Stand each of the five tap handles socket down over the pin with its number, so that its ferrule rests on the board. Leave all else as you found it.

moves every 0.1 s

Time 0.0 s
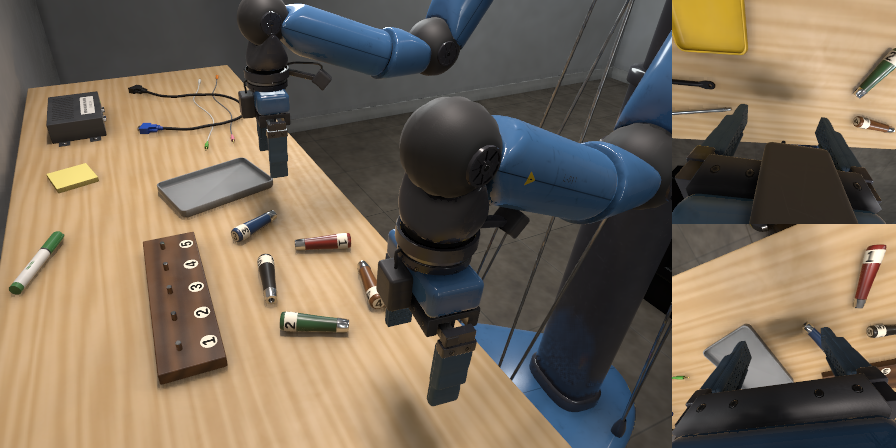C534 R475599444500600500530500405094e545559478 L524599336500600500470500595094e588565377

R500500500500500500489
R500500497499498500500
R500500493498494501477
R500502486496488503500
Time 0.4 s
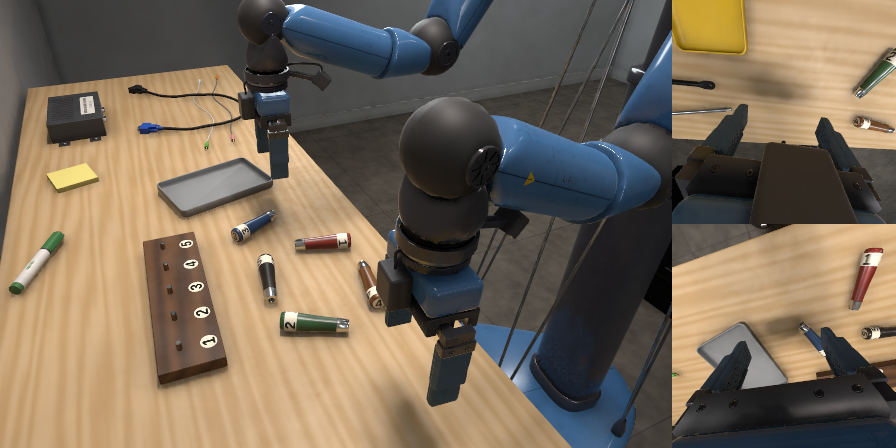C534 R475599441499600498536498407089e545559478 L524599336500600500470500595094e588565377

R500504478494481504466
R500504471493476504500
R500504467492474505482
R501505466491473505500
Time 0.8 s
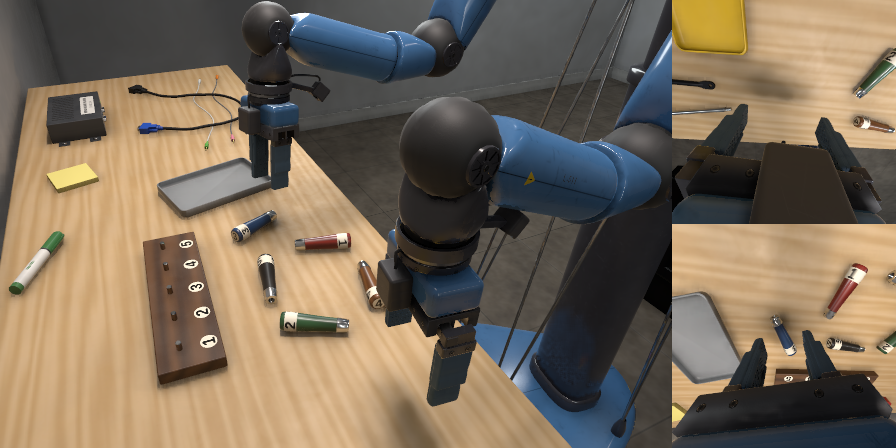C534 R475601428495599486567492427049e546559476 L524599336500600500470500595094e588565377

R501505467491472505500
R501505467491472506500
R501505467490472506500
R501505467491472505500
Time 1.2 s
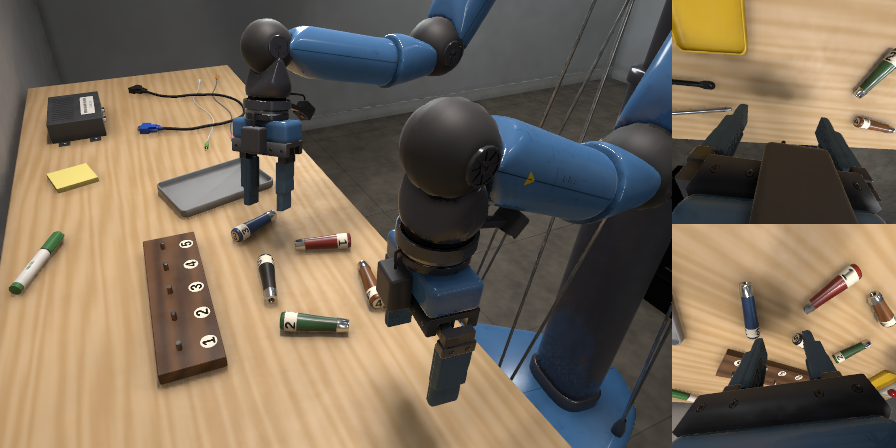C534 R476604413497595470593491463049e545557473 L524599336500600500470500595094e588565377

R502506467491473505500
R502506467491474505500
R502506469491474505500
R502506474492477504500
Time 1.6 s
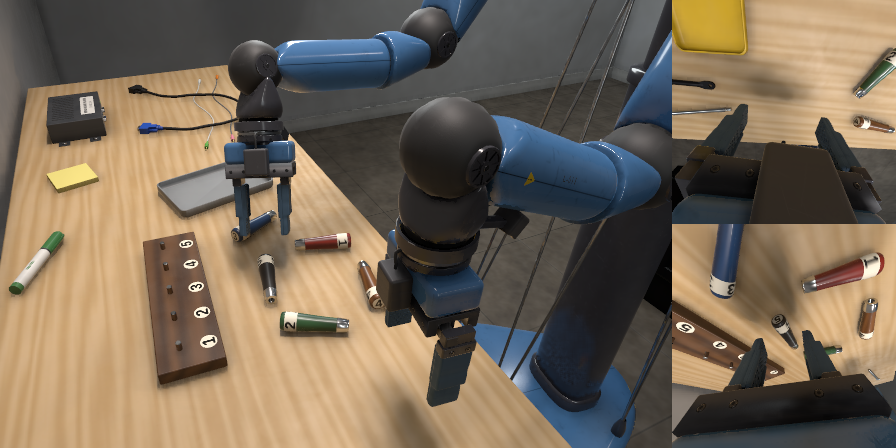C534 R477607399506591458600496504049e541553468 L524599336500600500470500595094e588565377

R502506479494481504500
R501505485496487503500
R501505491497493502500
R501503496498496501500
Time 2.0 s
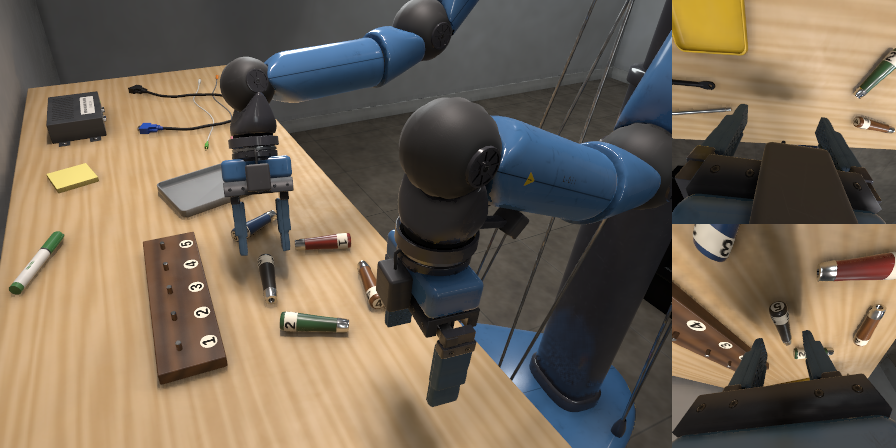C534 R477610393510588454598500521049e537548465 L524599336500600500470500595094e588565377

hold
hold
hold
R500501500
R500507500501501500500
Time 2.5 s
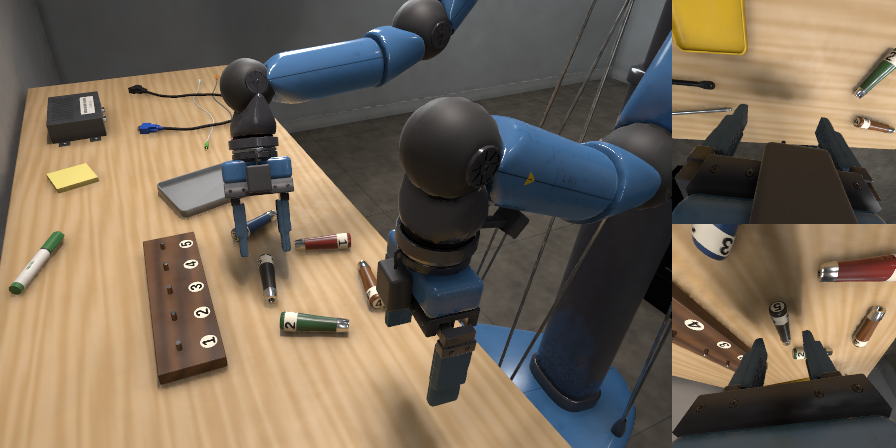C534 R477610393510588454598500522049e537548465 L524599336500600500470500595094e588565377

R500513500
R500518501
R499519501500500500488
R499515500
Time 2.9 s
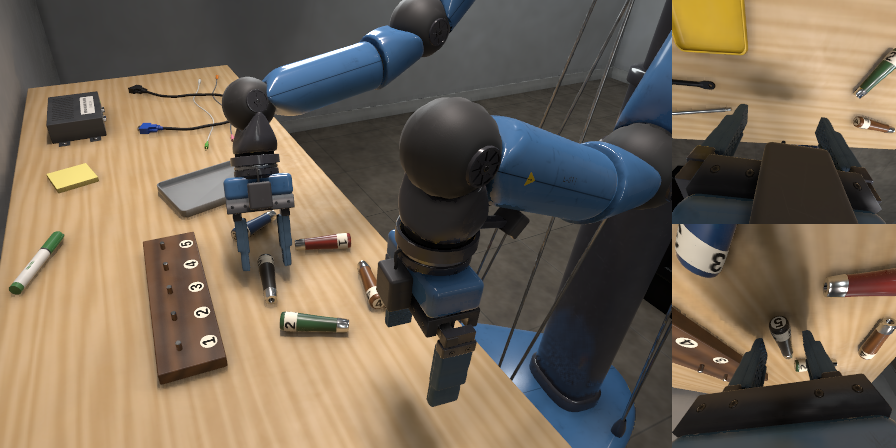C534 R477617393510589455598500521049e536546464 L524599336500600500470500595094e588565377

R500509500
hold
hold
R500500500500500500463
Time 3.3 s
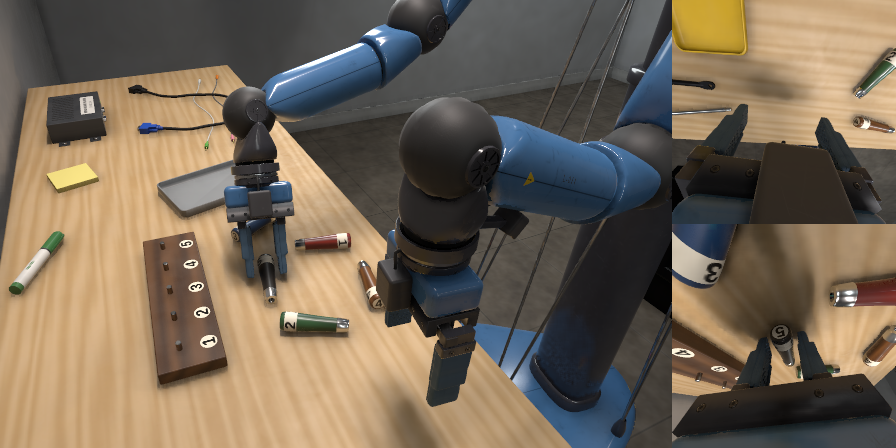C534 R477619393510589455598500521037e535546463 L524599336500600500470500595094e588565377

hold
hold
hold
hold
hold
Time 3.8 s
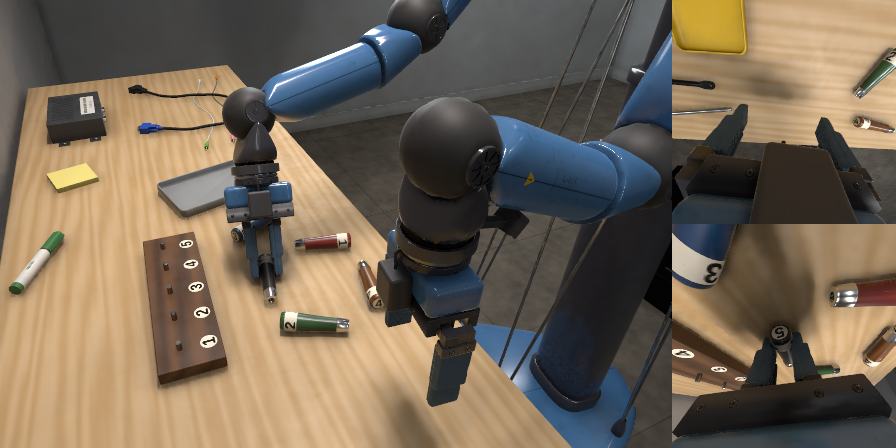C534 R477620393510589455598500521024e535545463 L524599336500600500470500595094e588565377

R499495501501500501500
R497489502503498503500
R492483503506493507500
R487478505509489512500
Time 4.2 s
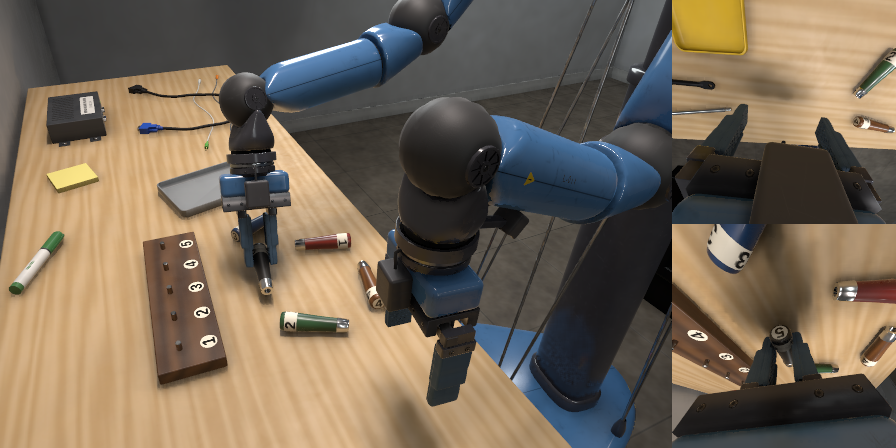C534 R474614394506592461596506528024e535546463 L524599336500600500470500595094e588565377

R483476506512486517500
R480476508514484519500
R477478508516483520500
R476480508516482521500
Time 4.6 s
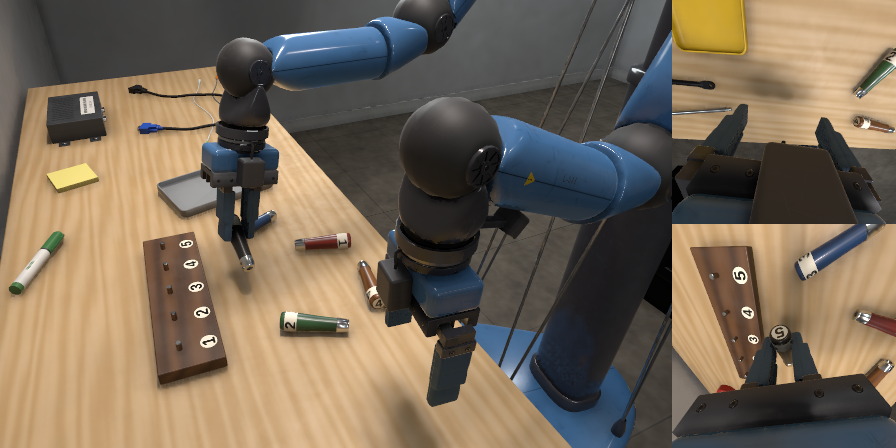C534 R465604398485597481581523554024e536544459 L524599336500600500470500595094e588565377

R477483508516482521500
R477485507516482521500
R476486507515482522500
R477488507515482522500
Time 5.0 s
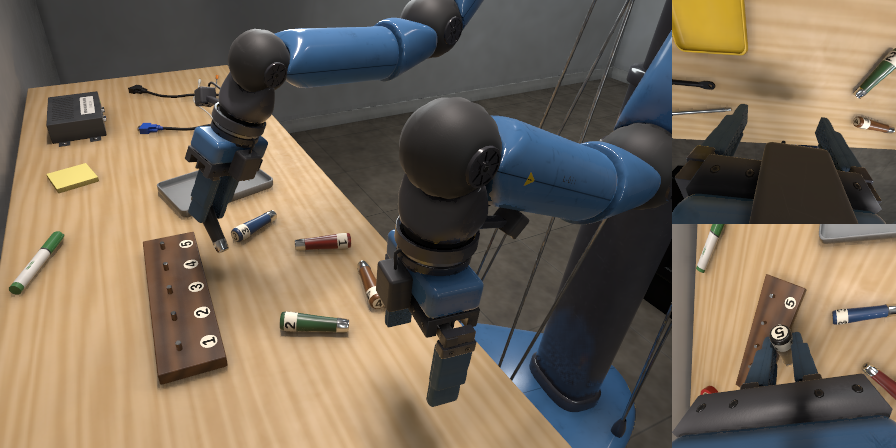C534 R454598401457590495553530580024e539545457 L524599336500600500470500595094e588565377

R477490506516482522500
R477492506516482521500
R477494505515482521500
R477495504515482521500
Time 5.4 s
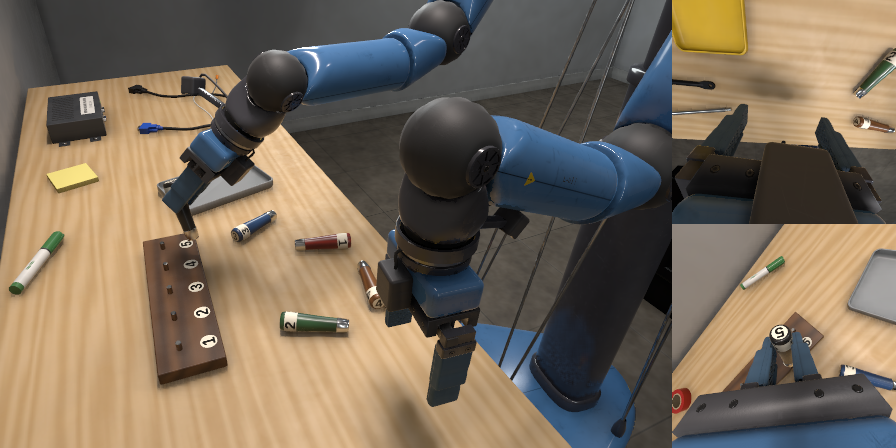C534 R444594403431573499520520596024e543548458 L524599336500600500470500595094e588565377

R479498504514483520500
R482501504512485518500
R486504503510488515500
R489505502508490511500
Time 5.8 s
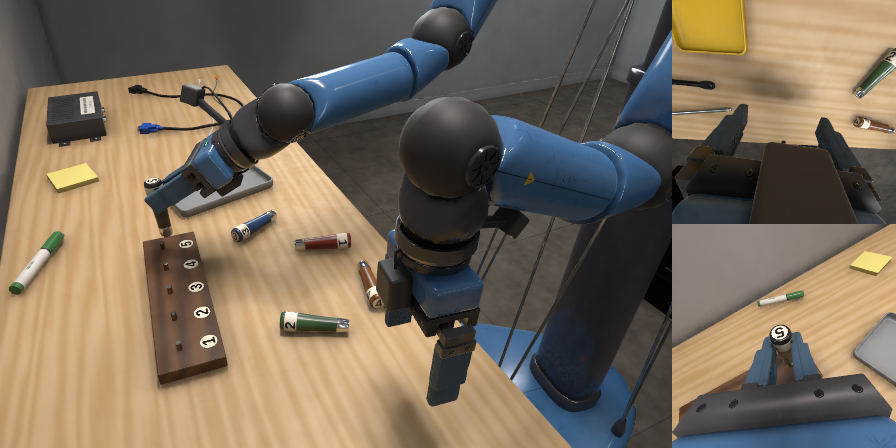C534 R436595404416554494496505600024e545551460 L524599336500600500470500595094e588565377

R493505501505494507500
R497505500503497504500
hold
R500500500
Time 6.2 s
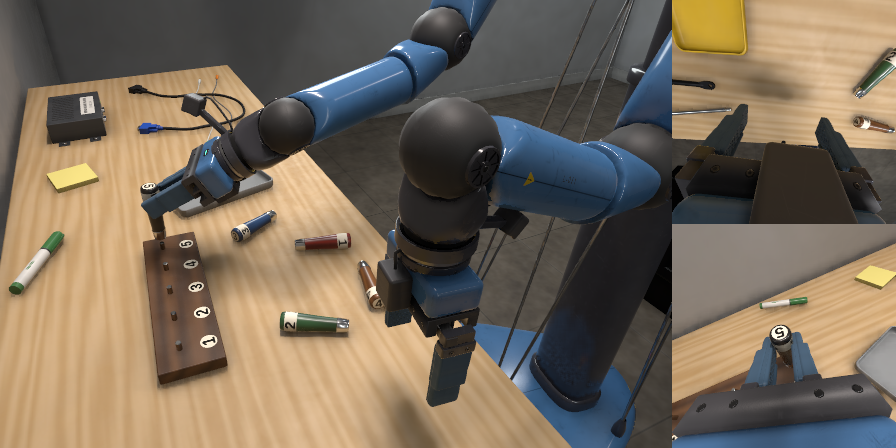C534 R435596404414550492491500600024e544551461 L524599336500600500470500595094e588565377

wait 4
R500499501
hold
hold
hold
R500501500
R500502500
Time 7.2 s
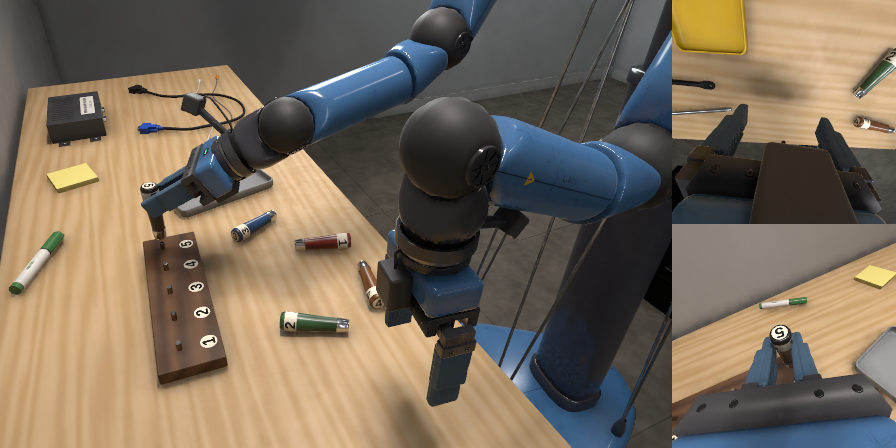C534 R435597405414550492491500600024e544551461 L524599336500600500470500595094e588565377

R501503500
R501504500
R500505500
R500503500
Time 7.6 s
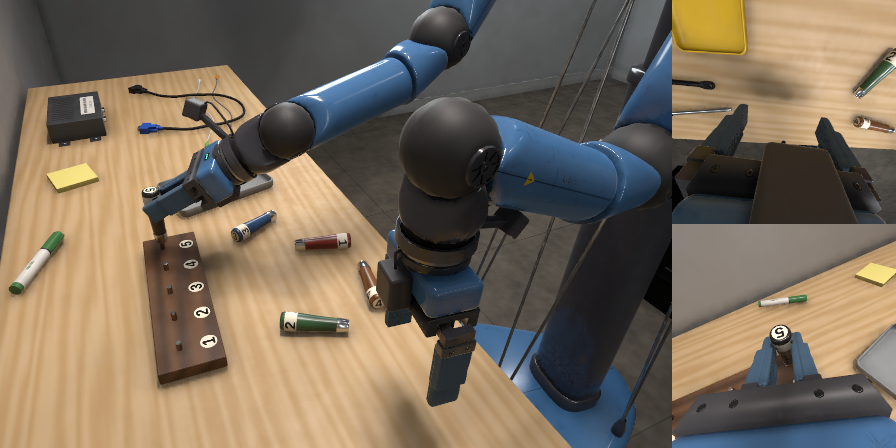C534 R435599405414550492491500600024e544551460 L524599336500600500470500595094e588565377

R500502501
R501503501
R500502500
R500502500
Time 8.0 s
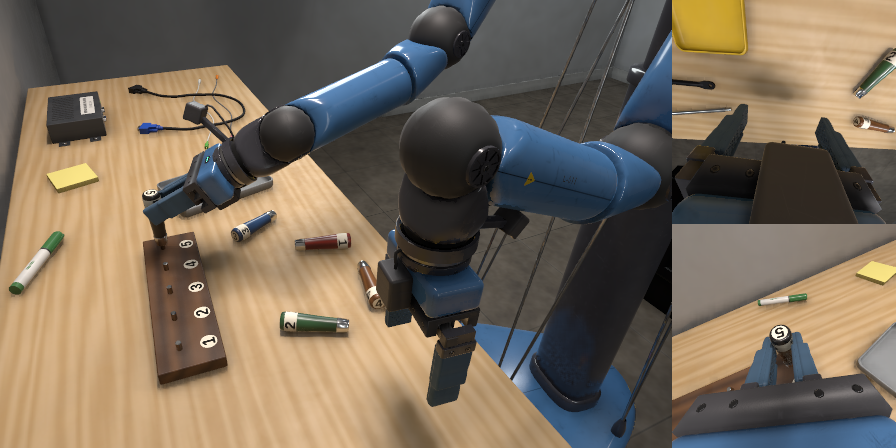C534 R435600405414550492491500600024e544551460 L524599336500600500470500595094e588565377

R500502500
R501502500
R501502500
R500503500
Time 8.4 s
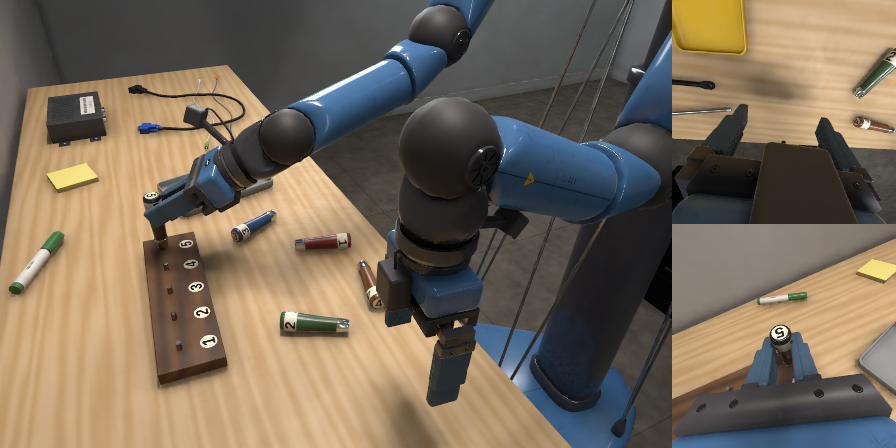C534 R435601405414550492491500600024e544550460 L524599336500600500470500595094e588565377

R500503501
R500503501
hold
hold
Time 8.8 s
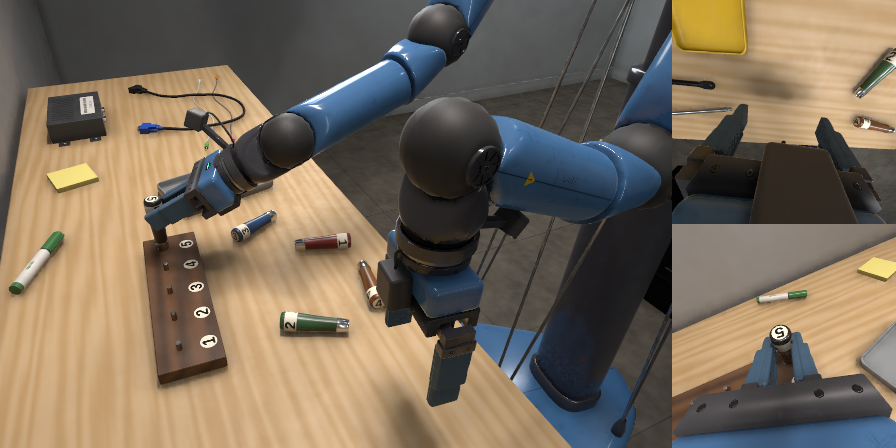C534 R435602405414550492491500600024e543550460 L524599336500600500470500595094e588565377

hold
R501500500500500500519
hold
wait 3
R500500500
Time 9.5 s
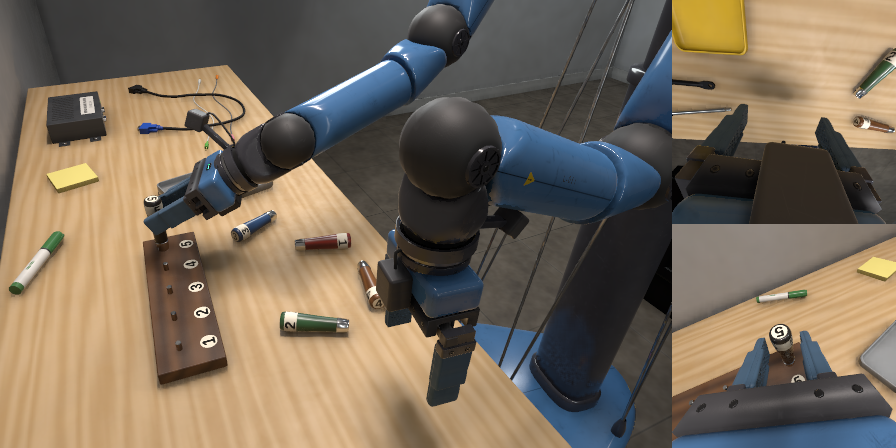C534 R435602405414550492491500600043e543550460 L524599336500600500470500595094e588565377

hold
hold
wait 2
R504496501
R509494501
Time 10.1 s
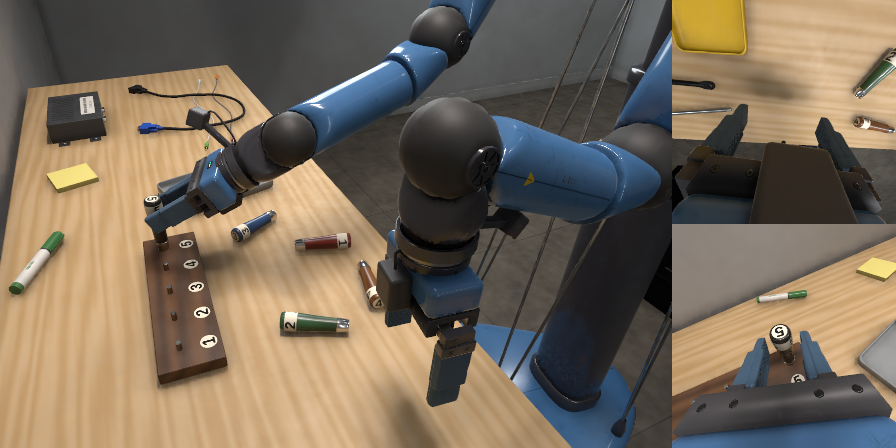C534 R436601405414550492491500600043e544551460 L524599336500600500470500595094e588565377

R514493502
R515491502 L500499501500500500489
R512488505498501499500 L499500507500500501500
R507485509496504497500 L497501514499501503477
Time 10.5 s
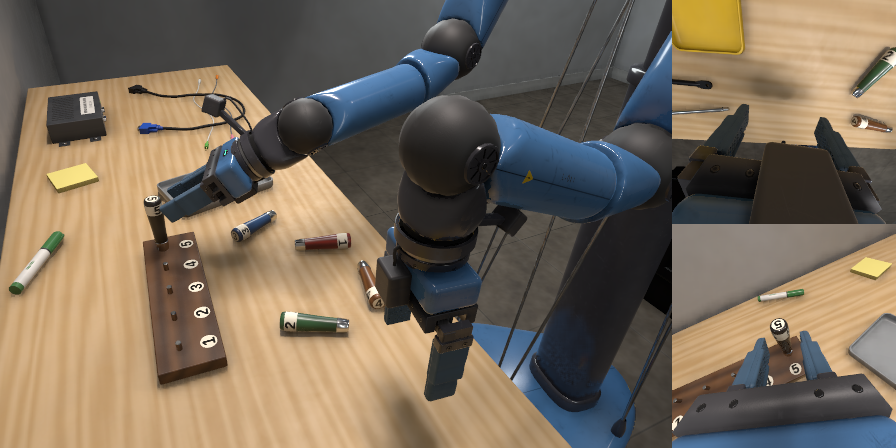C534 R442597407414551492493503600043e550556464 L523599338499600500470500596084e588565377

R500479518493507494500 L492502526499502505500
R495472526490510491500 L489504538499503507483
R492467531488512489500 L487504546498503508500
R492464532487513488500 L486505550498503509489
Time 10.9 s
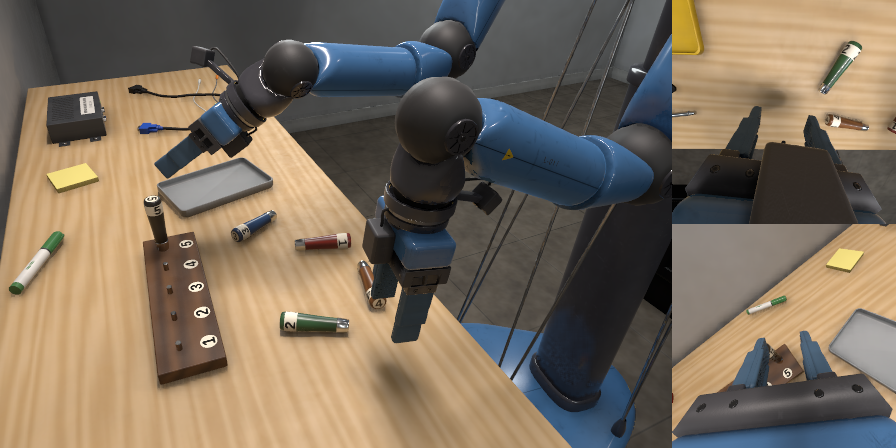C534 R439584418421562496510518598043e549558468 L518601356488599497475500597053e594568385

R492463533487513488500 L485505551499504509500
R491463533487513488500 L485505550499504509500
R491463532487513488500 L485506550498504509500
R491463531487513487500 L486506550498504509500
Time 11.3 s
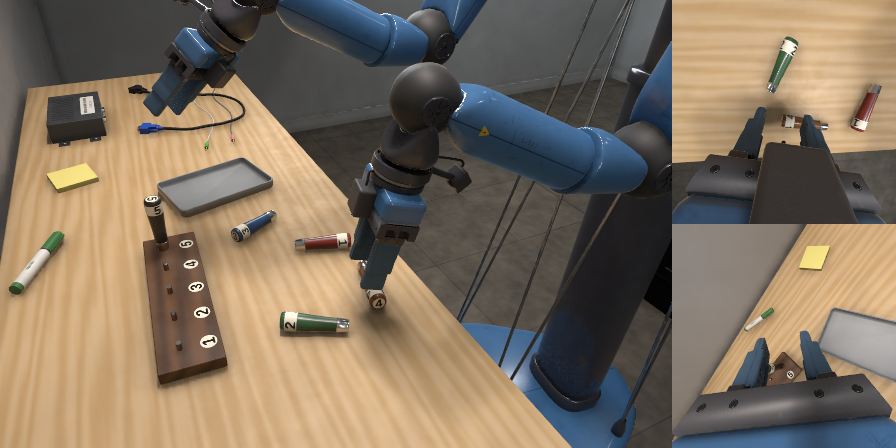C534 R436568432434575496533533589043e541554471 L511603378475597495480500598049e600571393

R492463532487514487500 L486505551499504510500
R492462532487514488500 L485506551499504510500
R492463531487513488500 L486507550499504509500
R492465530488512488500 L487507547499503508500
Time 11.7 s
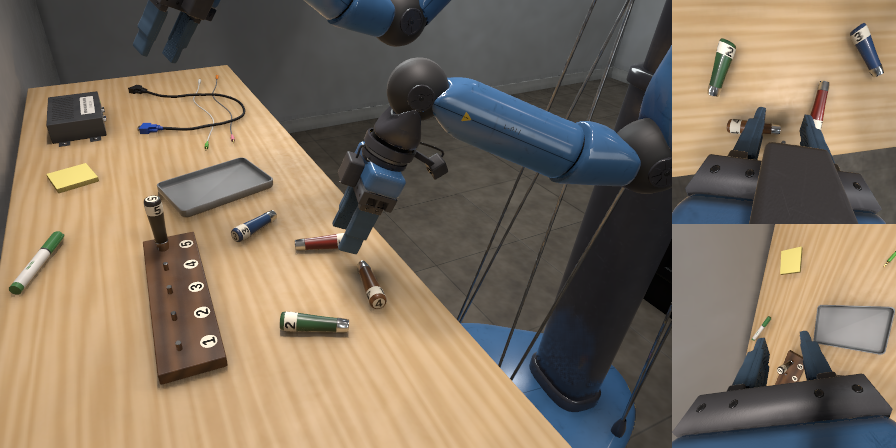C534 R432552446448585492556541572043e528545475 L505606400462592495486500599049e604572398

R494470525490510490500 L488507540499503508500
R495476519492508492500 L490506531499503506500
R497484513494506494500 L494505520500502504500
R498490508496504497500 L497504512
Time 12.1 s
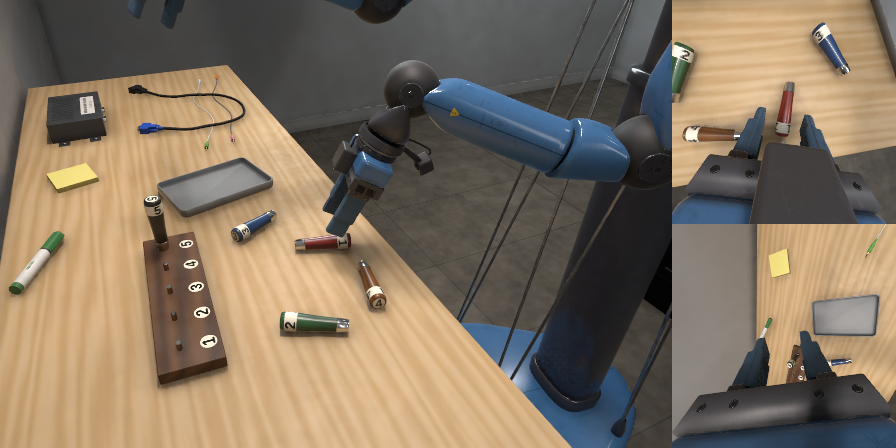C534 R430543454456589488568542560043e519537479 L501609412455589495489500599049e605572400

R500495503 L499503505500500501500
hold
hold
hold
L500507499
